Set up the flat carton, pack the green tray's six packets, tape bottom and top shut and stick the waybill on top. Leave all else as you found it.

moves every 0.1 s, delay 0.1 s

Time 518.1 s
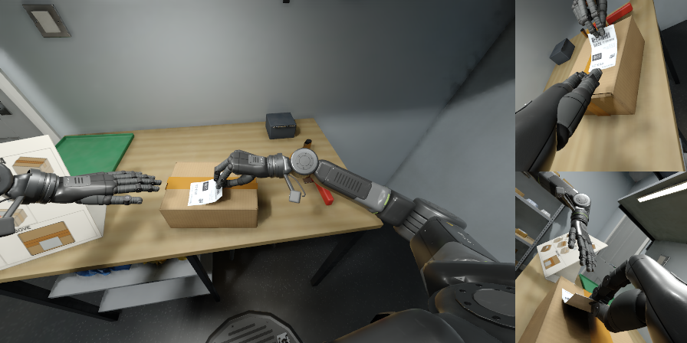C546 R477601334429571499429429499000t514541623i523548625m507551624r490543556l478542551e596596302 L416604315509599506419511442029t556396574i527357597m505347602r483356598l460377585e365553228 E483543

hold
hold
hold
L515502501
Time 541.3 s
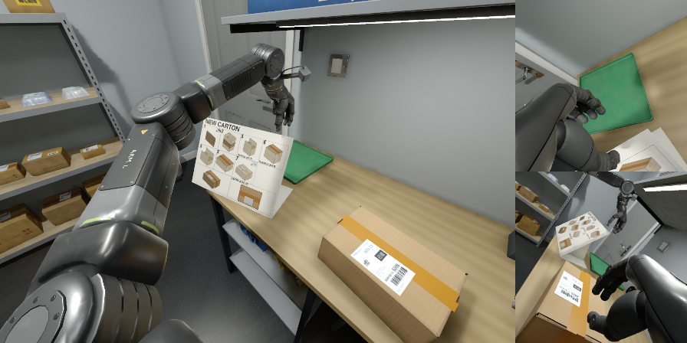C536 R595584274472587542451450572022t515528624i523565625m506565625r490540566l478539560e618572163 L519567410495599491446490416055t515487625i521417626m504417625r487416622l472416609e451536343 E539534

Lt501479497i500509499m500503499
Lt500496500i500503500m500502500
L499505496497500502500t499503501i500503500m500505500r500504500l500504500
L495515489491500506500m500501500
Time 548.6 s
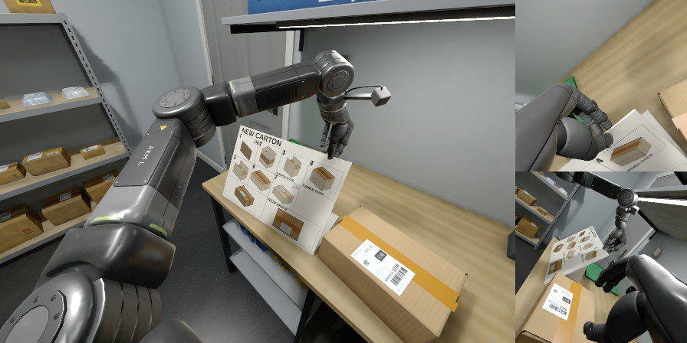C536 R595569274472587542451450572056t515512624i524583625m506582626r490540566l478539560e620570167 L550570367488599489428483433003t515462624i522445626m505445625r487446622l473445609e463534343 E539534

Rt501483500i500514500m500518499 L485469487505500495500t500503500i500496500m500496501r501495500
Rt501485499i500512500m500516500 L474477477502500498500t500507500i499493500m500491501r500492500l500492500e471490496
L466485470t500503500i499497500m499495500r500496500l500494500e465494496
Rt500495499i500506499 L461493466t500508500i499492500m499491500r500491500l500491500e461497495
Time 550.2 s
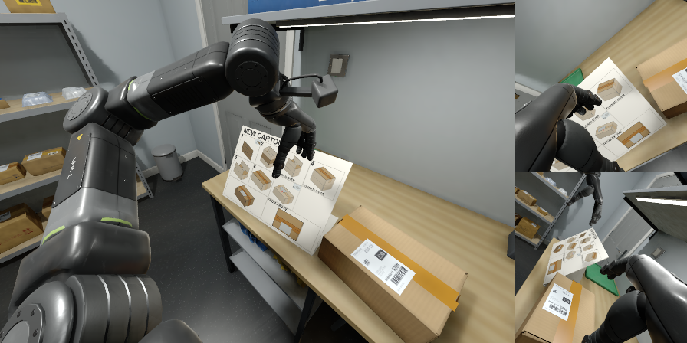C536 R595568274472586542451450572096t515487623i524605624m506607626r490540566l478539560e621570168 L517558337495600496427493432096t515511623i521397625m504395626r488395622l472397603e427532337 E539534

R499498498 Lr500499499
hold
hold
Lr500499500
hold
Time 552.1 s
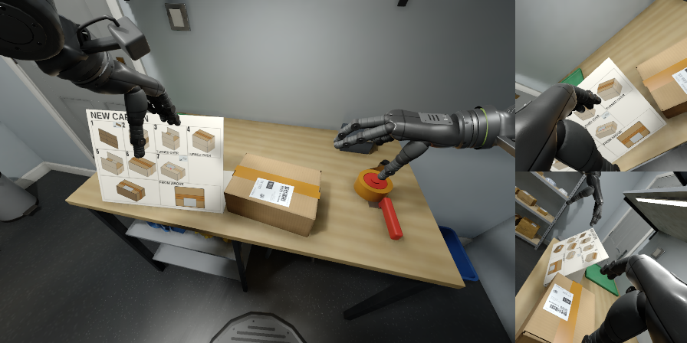C546 R552565322453586518419450531096t515487623i524605624m506607626r490540566l478539560e633566250 L451554329498600493479493402096t515512623i521396625m504394626r488393621l473397603e378529277 E504543

hold
hold
hold
hold
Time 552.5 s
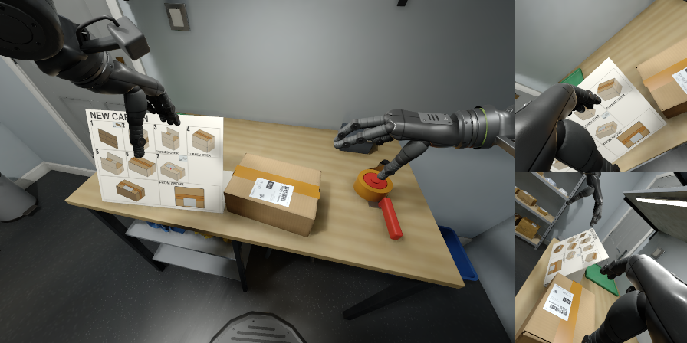C546 R552565322453586518419450531096t515487623i524605624m506607626r490540566l478539560e633566250 L451554329498600493479493402096t515512623i521396625m504394626r488393621l473397603e378529277 E504543

hold
hold
hold
hold
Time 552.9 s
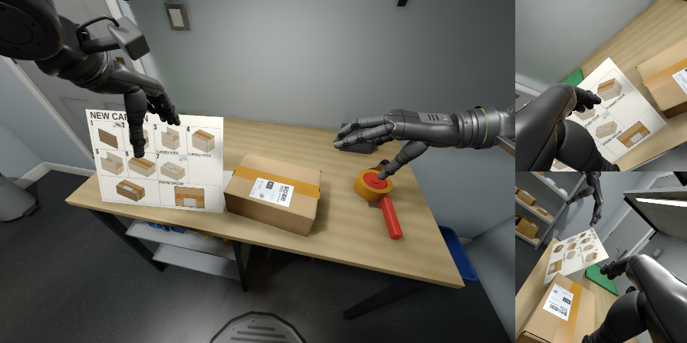C546 R552565322453586518419450531096t515487623i524605624m506607626r490540566l478539560e633566250 L451554329498600493479493402096t515512623i521396625m504394626r488393621l473397603e378529277 E504543

done
